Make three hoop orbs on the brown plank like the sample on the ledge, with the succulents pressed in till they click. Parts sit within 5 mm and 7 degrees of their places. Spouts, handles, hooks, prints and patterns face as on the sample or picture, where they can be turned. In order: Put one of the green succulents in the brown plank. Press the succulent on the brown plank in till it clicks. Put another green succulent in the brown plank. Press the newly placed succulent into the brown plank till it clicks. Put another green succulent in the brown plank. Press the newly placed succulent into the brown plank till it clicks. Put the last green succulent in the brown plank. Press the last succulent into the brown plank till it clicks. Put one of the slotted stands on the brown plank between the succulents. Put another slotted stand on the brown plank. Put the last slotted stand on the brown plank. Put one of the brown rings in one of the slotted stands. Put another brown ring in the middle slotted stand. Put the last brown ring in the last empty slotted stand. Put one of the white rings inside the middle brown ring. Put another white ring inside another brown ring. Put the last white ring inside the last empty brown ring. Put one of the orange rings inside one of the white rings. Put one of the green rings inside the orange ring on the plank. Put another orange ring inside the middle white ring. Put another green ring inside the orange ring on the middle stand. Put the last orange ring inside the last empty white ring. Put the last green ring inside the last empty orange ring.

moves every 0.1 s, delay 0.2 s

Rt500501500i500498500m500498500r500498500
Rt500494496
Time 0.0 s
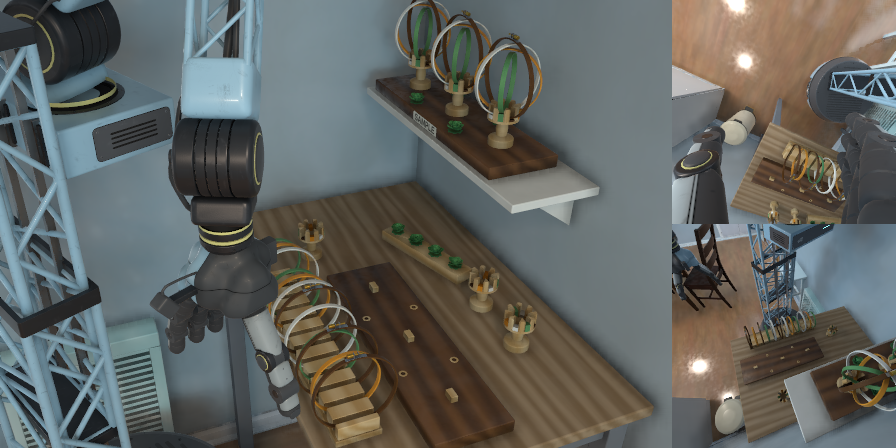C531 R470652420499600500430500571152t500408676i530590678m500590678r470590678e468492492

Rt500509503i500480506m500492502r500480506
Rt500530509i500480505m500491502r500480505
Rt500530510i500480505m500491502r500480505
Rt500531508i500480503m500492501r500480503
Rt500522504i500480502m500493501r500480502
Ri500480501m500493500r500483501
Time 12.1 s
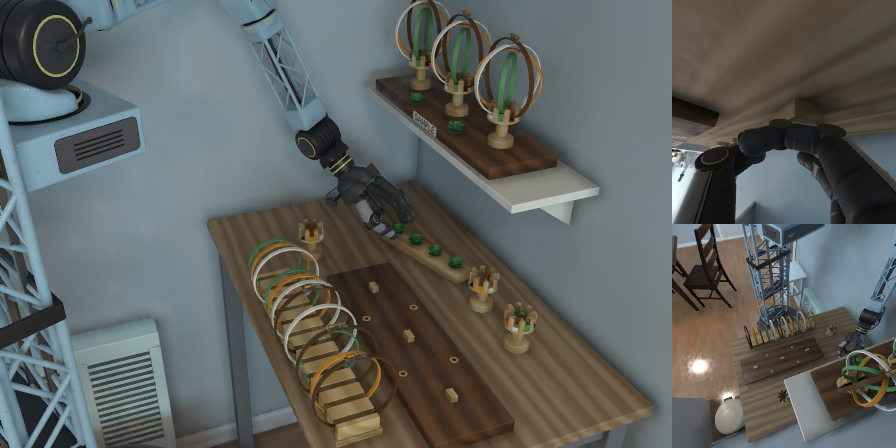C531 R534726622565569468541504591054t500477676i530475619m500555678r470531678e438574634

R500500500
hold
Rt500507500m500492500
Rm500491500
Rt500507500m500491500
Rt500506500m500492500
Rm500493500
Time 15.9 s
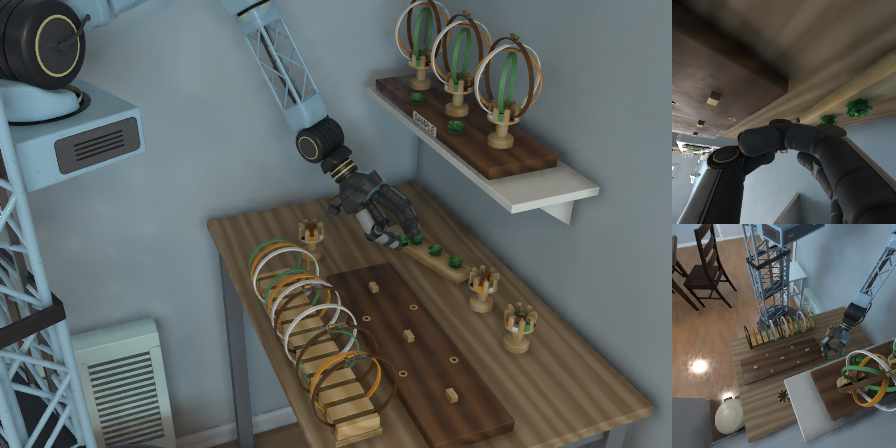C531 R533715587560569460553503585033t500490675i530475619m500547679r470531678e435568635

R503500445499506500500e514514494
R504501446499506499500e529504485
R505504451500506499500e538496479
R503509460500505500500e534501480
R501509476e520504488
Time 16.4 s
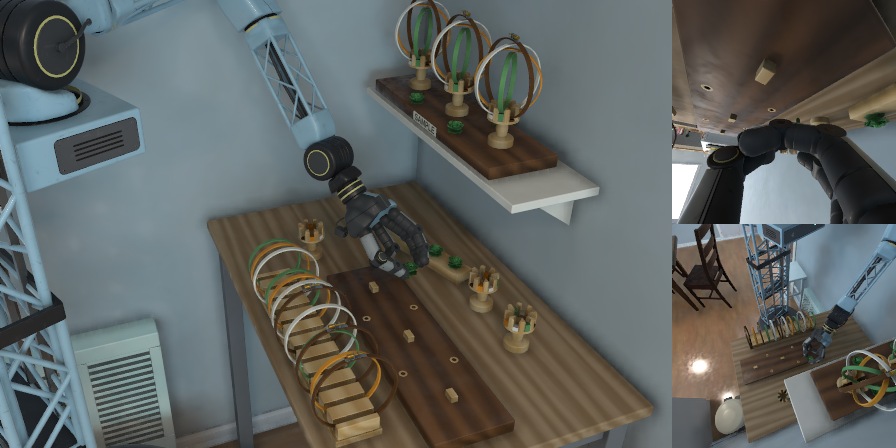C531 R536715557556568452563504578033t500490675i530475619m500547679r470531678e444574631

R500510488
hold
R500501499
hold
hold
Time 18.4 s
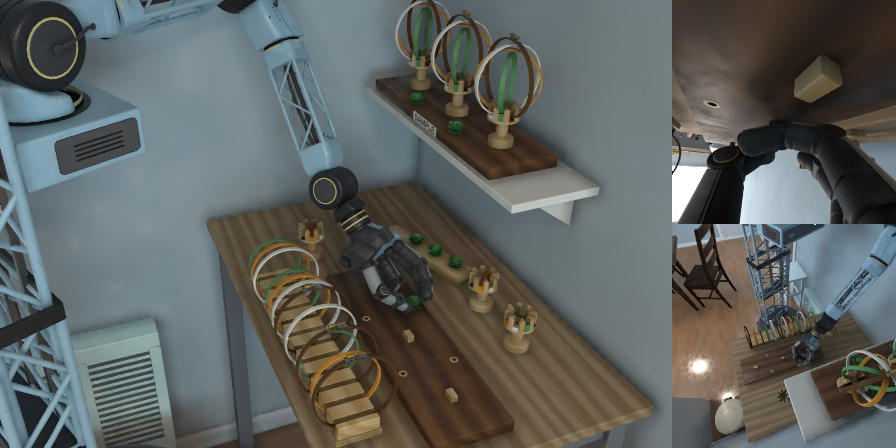C531 R536725547554568450565504576033t500490675i530475619m500547679r470531678e452581626

Rt500495498m500509500
Rt500493500
Rt500491502m500501499
Rm500499499
hold
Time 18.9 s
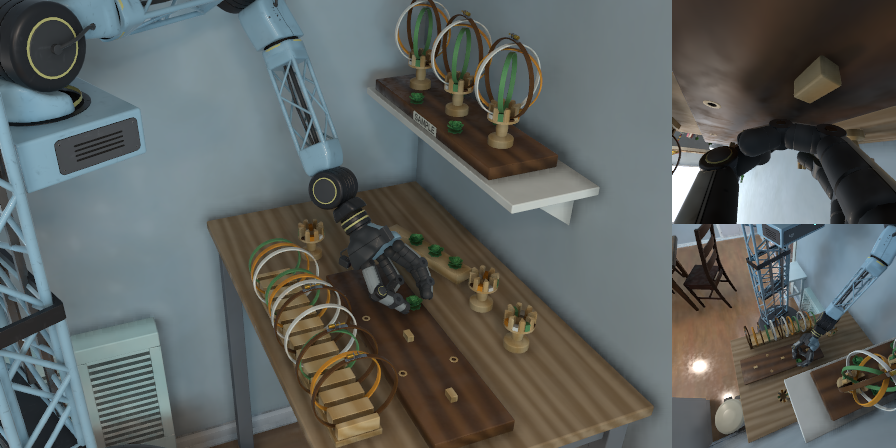C531 R536725548554568450565504576048t500484673i530475619m500556679r470531678e452581626

Rt500498501
hold
hold
R500495500e496500504
R500490499e494495504
R497485497e499487500
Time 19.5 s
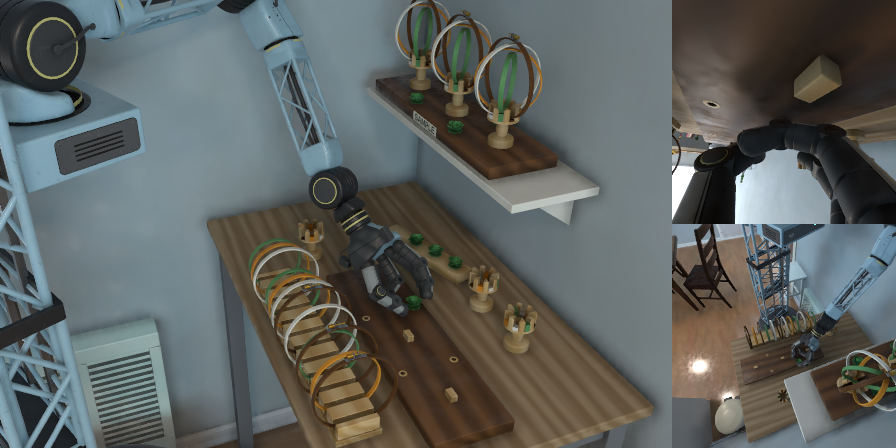C531 R536725547554568450565504576054t500477676i530475619m500554678r470531678e451581627

R493485493e506480495
R489488488e511480491
R486494485e515484488
R488502487e513493490
R492506492e508501494
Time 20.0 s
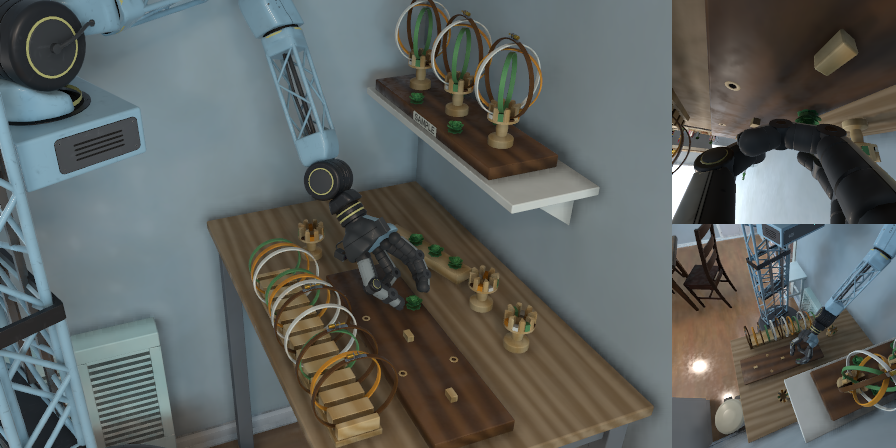C531 R533719544554568450565504576054t500477676i530475619m500555678r470531678e453574625

R496508496e503507498
R498508499e502508499
R499509500e501508500
R499511500e500510501
R499513500e498514502
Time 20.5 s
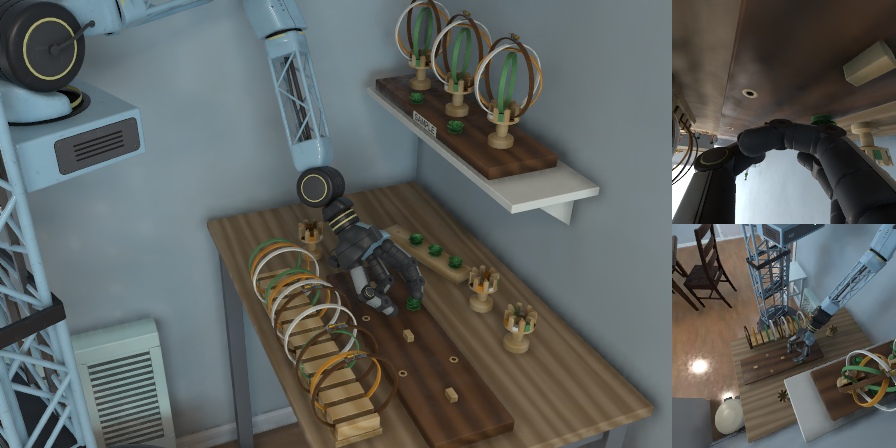C531 R530721541555567450565503576054t500477676i530475619m500555678r470531678e457574622

R499515499e497516503
R498516499e496518504
R498517498e494519506
R497517498e492518508
Rm500502502e490520509
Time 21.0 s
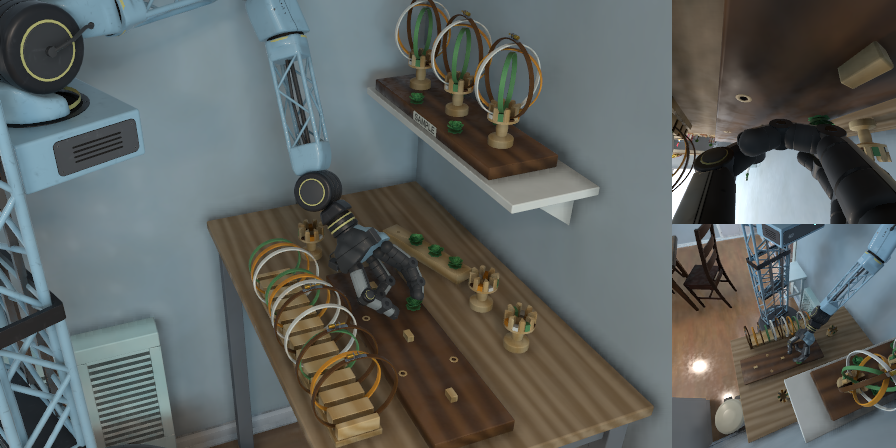C531 R530722542557566452566498575051t500477676i530475619m500552676r470531678e459574620

hold
Rm500502502
hold
hold
Rm500501502e492516508
Re499510502
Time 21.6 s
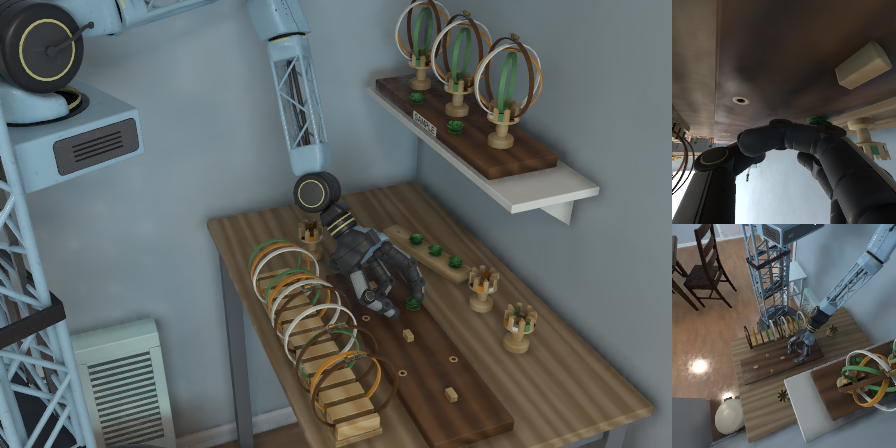C531 R531722542558566452566496575051t500477676i530475619m500551675r470531678e461574619

Re505508496
Re509505492
Rm500501502e512504489
R497515497e513503488
Re515502485
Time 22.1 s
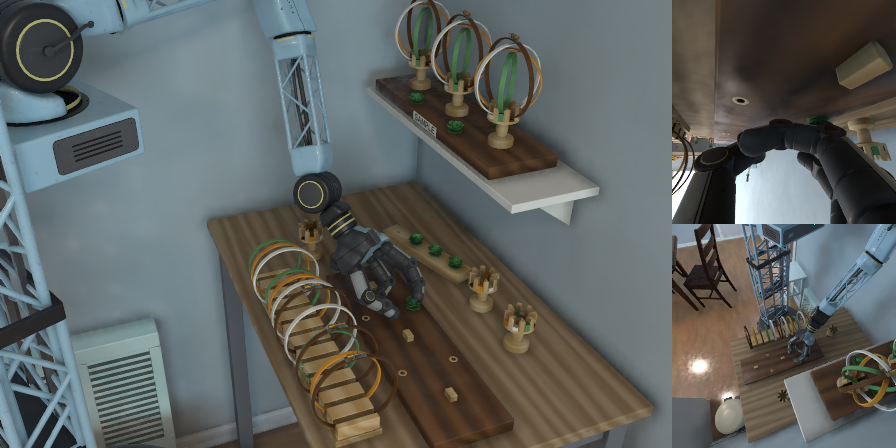C531 R531722542558566452566496575051t500477676i530475619m500551674r470531678e466571614

R497514498m500500502e516502483
Re512504487
hold
Rm500500501
hold
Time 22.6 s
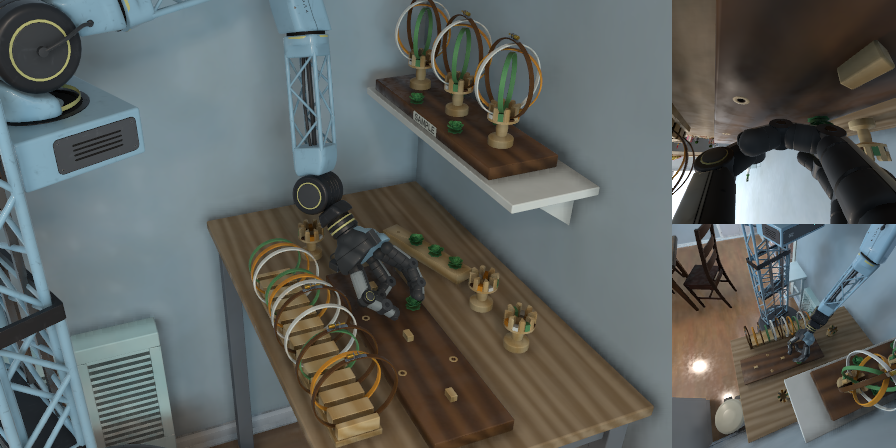C531 R530723542558566452566497575051t500477676i530475619m500552673r470531678e475566604

R497514498495499507500
hold
Rm500499503
R497511499495499508500
R496506499494499509500
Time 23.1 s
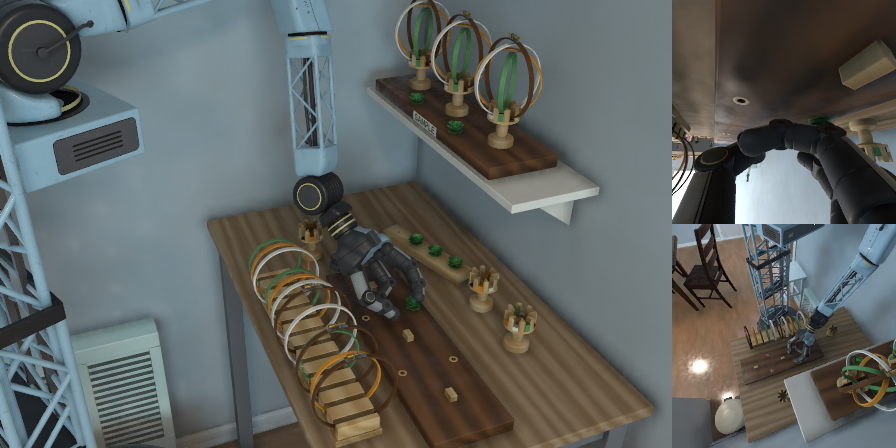C531 R531723541558566452566497575052t500477676i530475619m500553672r470531678e475566603

R496500499493499510500
R496492499492498511500
R497488505493498509500
R499486517495498506500
R501490531
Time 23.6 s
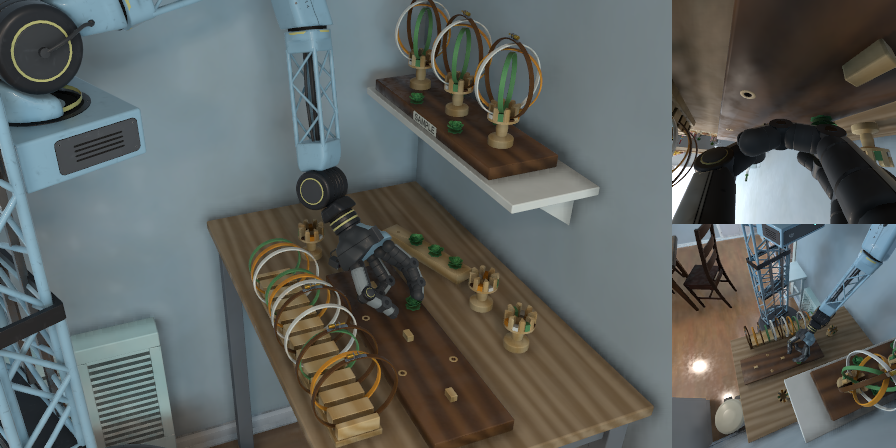C531 R530721541553568449565505576054t500477676i530475619m500554675r470531678e474563605

R504495545499498501500
R505500552500498501500
R506502556501498501500
R505504557501498501500e495500505
R506504557501497500500e497503504
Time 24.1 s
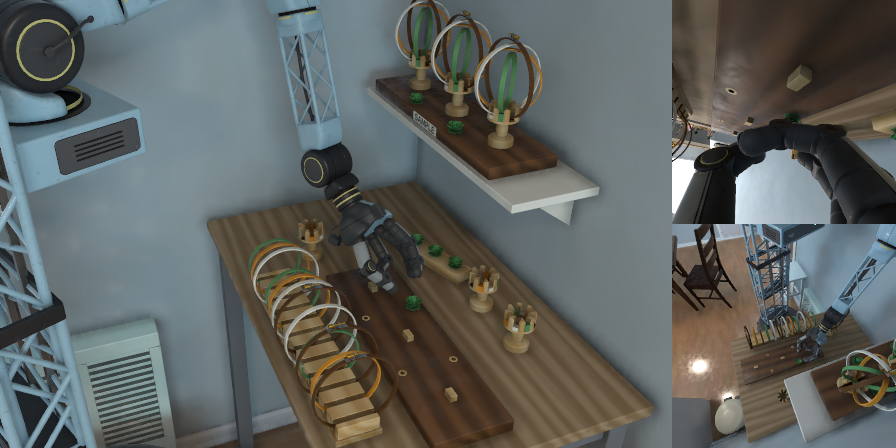C531 R531717558551569449562512578051t500477676i530475619m500552675r470531678e465559612

R506505557501497500500e498504503
R506506557501497500500
R507506556501497500500
R507506556
R507507552501498500500
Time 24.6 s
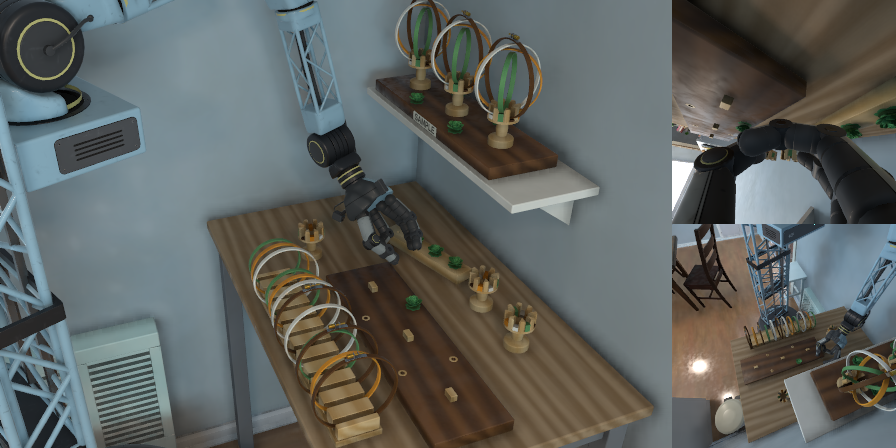C531 R533719587553570452559511580051t500477676i530475619m500552675r470531678e463560614

R507509546501497500500e500516503
R507511533
R506512518m500502500
R505509506
R503505501
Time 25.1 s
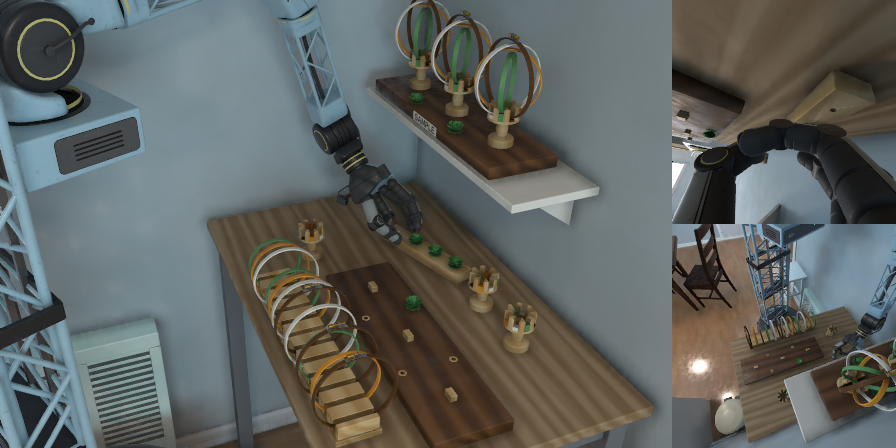C531 R537723611554570454556511582050t500477676i530475619m500551675r470531678e463567616

R501501500
hold
hold
R503499498501500500500
R506499497502500499500
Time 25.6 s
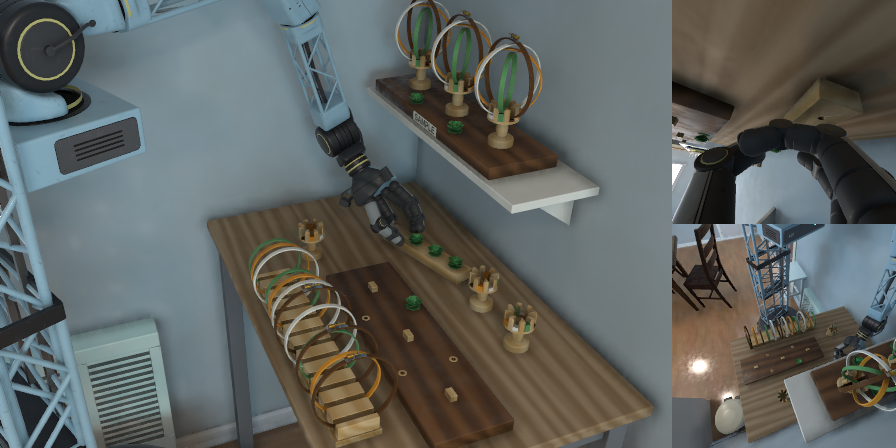C531 R538726613555570455555510583051t500477676i530475619m500552675r470531678e463570617

R509500495502500498500
R509502495503500497500
R509503495503500497500
R507504496502500497500
hold
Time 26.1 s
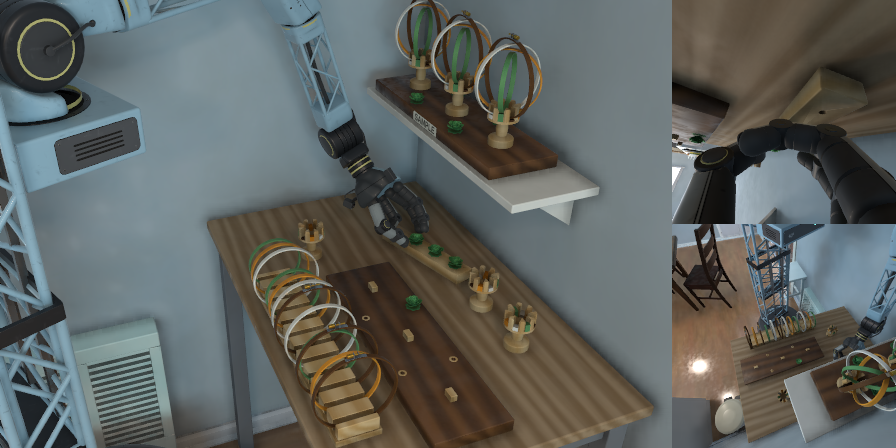C531 R541726612556570457556507583051t500477676i530475619m500552675r470531678e463570616

hold
hold
hold
Rt500506501m500497502
hold
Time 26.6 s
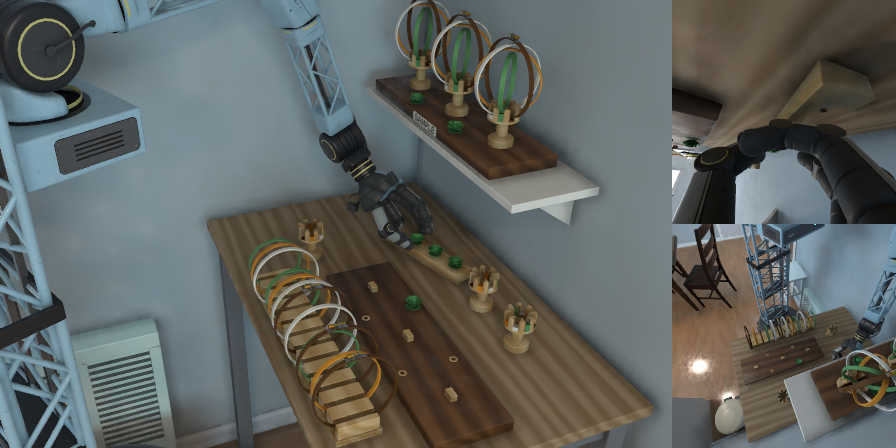C531 R543727611558570458556504583051t500477676i530475619m500552675r470531678e463572617

Rt500507501m500497502
Rt500507499m500495501
Rt500505499m500495501
Rm500494501
Rt500502500m500494501
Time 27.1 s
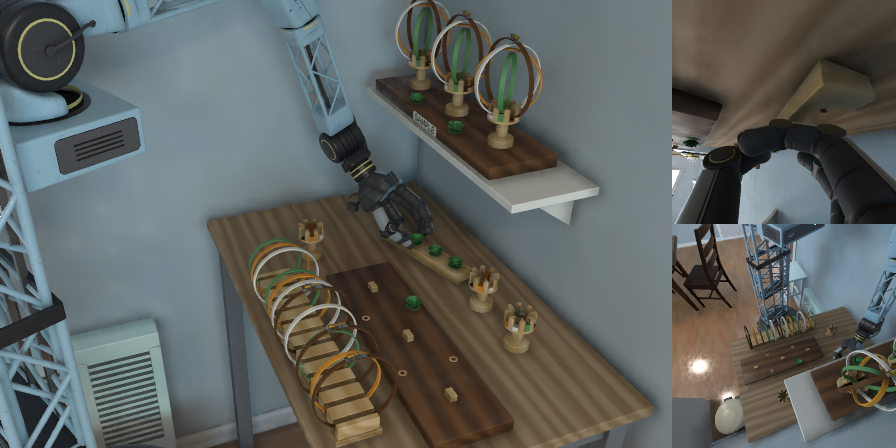C531 R543727611558570458556504583040t500485676i530475619m500548677r470531678e463572617

Rt500502500m500494500
Rt500504500m500493500
Rt500505499
Rt500507498
Rt500507497
Rt500507497
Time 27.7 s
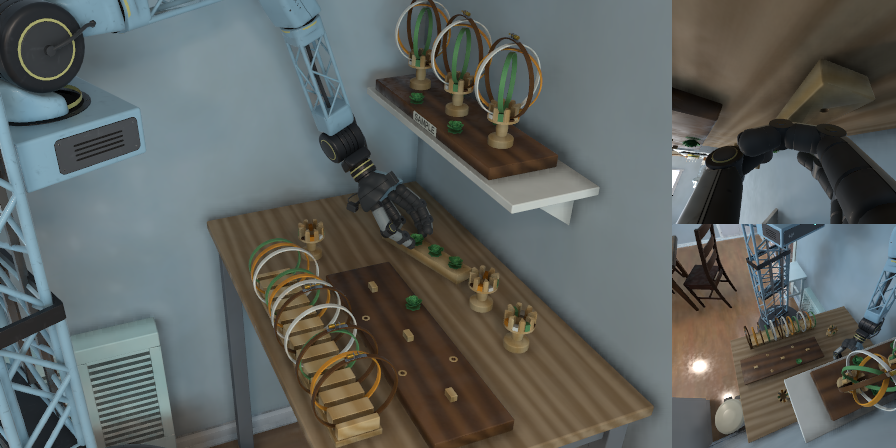C531 R543727611558570458556504583034t500486677i530475619m500544678r470531678e463572617

R501499500
R501496500
R500491500
R500486500
R500485500
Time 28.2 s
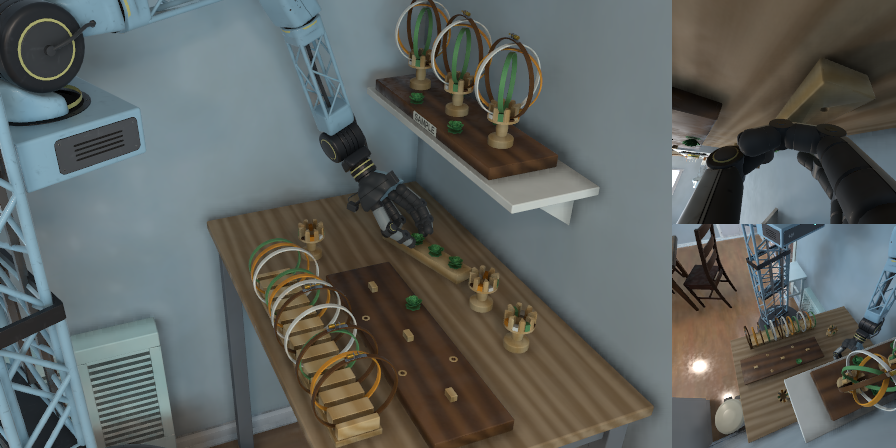C531 R543726611558570458556504583034t500488676i530475619m500545679r470531678e463571617

R500488500
R500494499
R500497500
hold
hold
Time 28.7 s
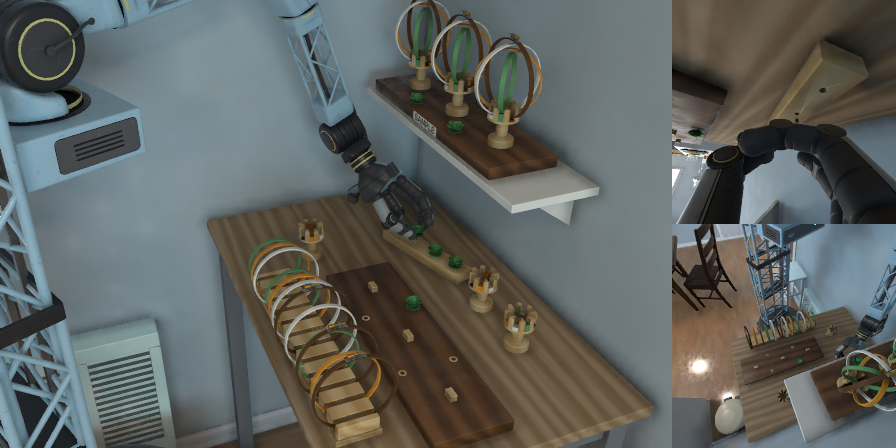C531 R543720611558570458556504583034t500488676i530475619m500545679r470531678e462566617

hold
R500498495
R499496488e502491496
R497492476500501500500
R496490465
R497489453500502500500
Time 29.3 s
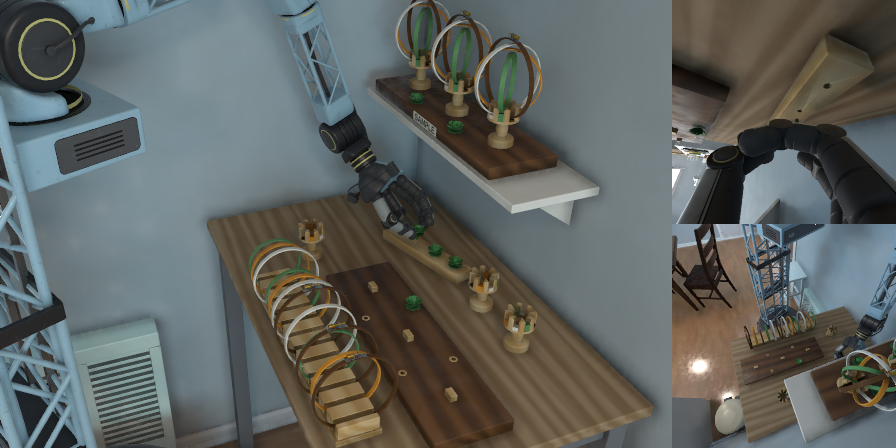C531 R543719609558570458556504583034t500488676i530475619m500545679r470531678e462564616

R499489446500502500500
R501492442500503500500e506488491
R503494442e509491489
R505496442499503500500e511497489
R506498441499503501500e512500489
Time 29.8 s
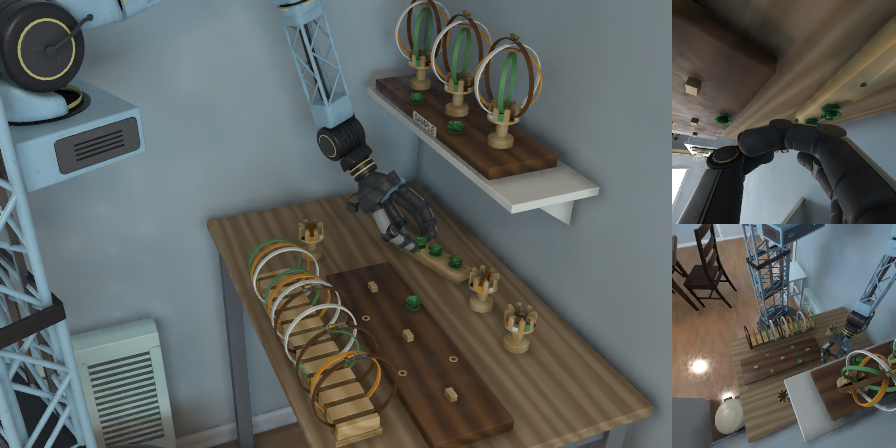C531 R542714586557570457558503581034t500488676i530475619m500546679r470531678e463557614

R506500442499503501500e515502486
R507500442500503500500e518502482
R507501442e522503477
R507500442500502500500
R507501442500503500500
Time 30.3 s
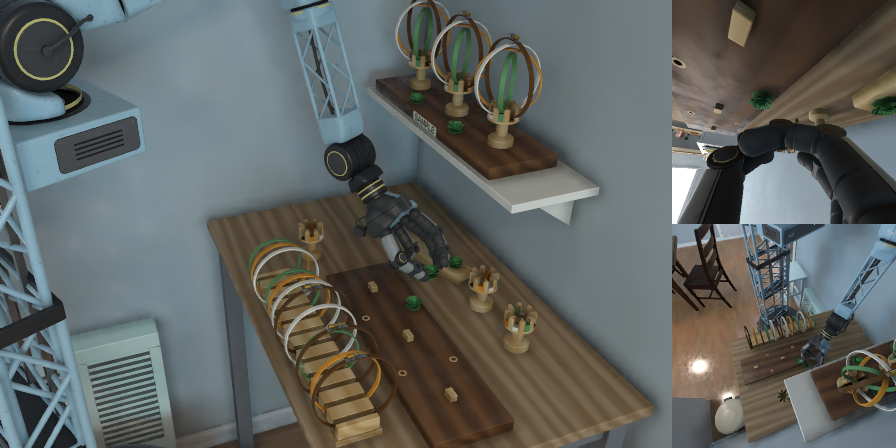C531 R545714556554570453562504578034t500488676i530475619m500546679r470531678e470557607

R508501443500503500500
R508502442500502500500
R508503443500502500500
R507505449500502500500e523505463
R506508458500502500500e518508470
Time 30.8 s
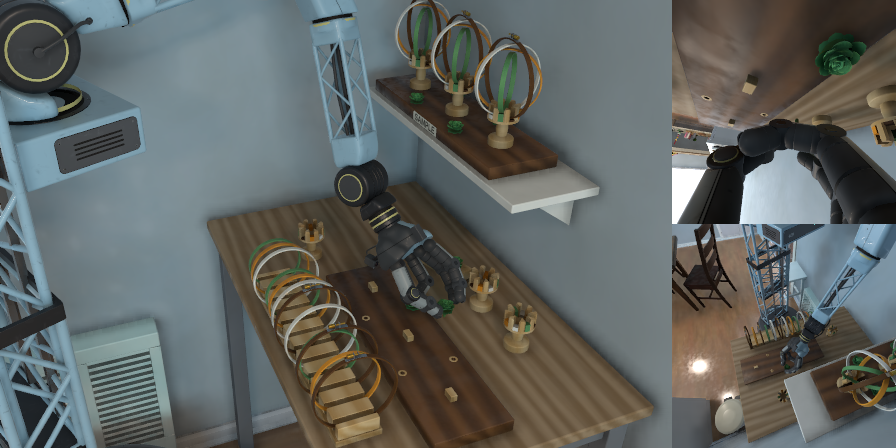C531 R549714527552570451565504576034t500488676i530475619m500546679r470531678e484557590

R503509473e513509478
R501510485e508508487
Re503506496
R500502499
hold
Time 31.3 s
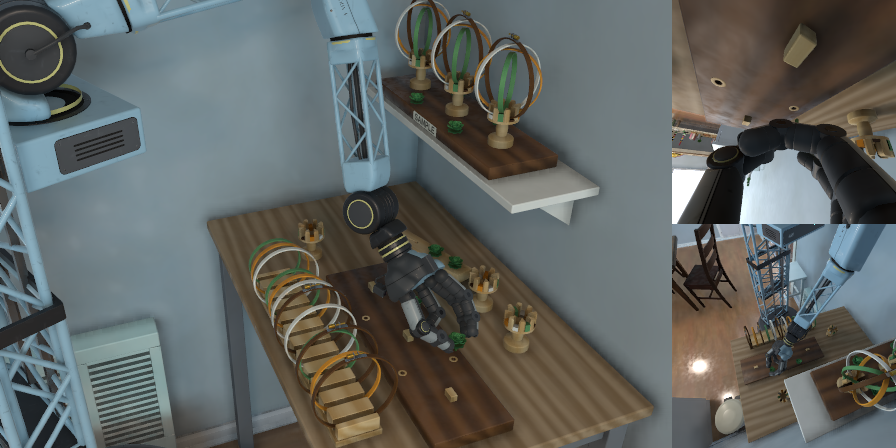C531 R551718509551570450567504574034t500488676i530475619m500546679r470531678e492561576

hold
R499503499
R498506499
R498507499
R499505500
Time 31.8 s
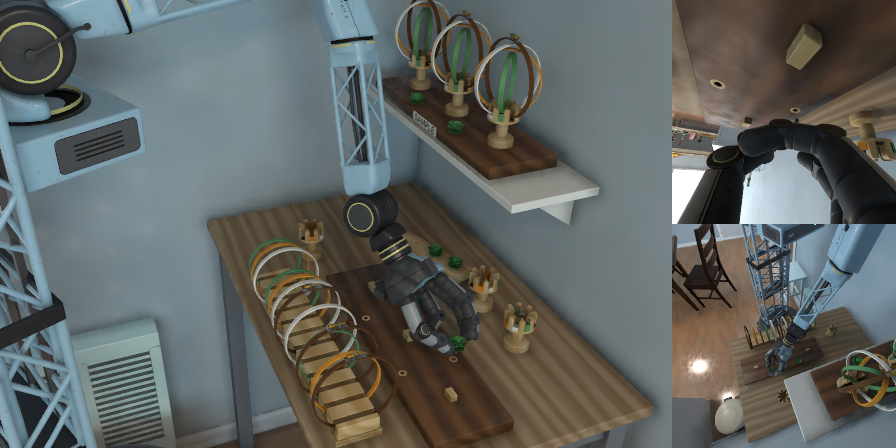C531 R551719508551570450567504574034t500488676i530475619m500546679r470531678e493562576

R499504500
R499504500
R499503500
R500503500
R500505501
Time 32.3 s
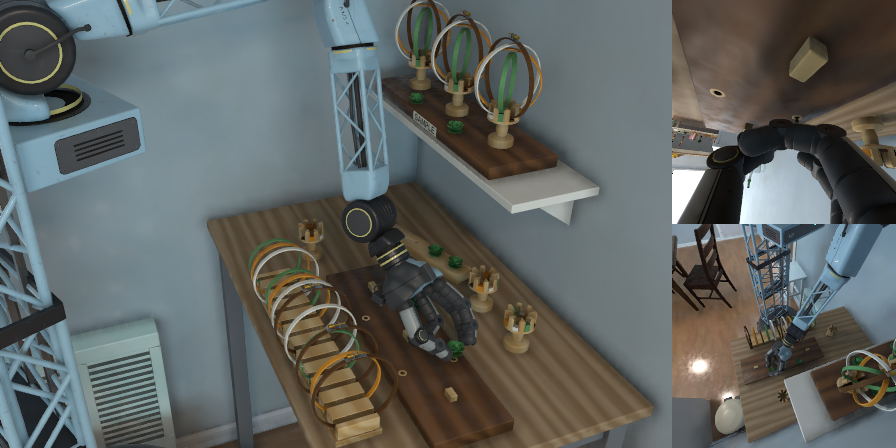C531 R550722508551570450567504574034t500488676i530475619m500546679r470531678e493564576

R500507500
R500507500
R500506500
hold
R499502500
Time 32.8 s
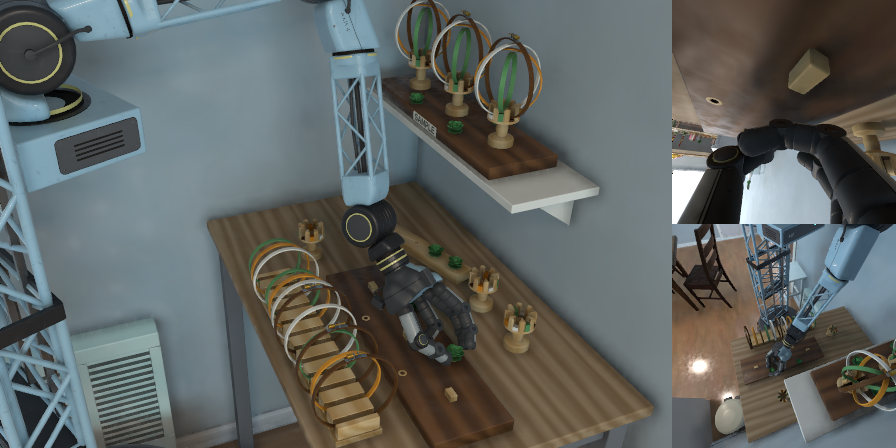C531 R550725508551570450567504574034t500488676i530475619m500546679r470531678e494567575

hold
hold
hold
Rt500495498m500509500
hold
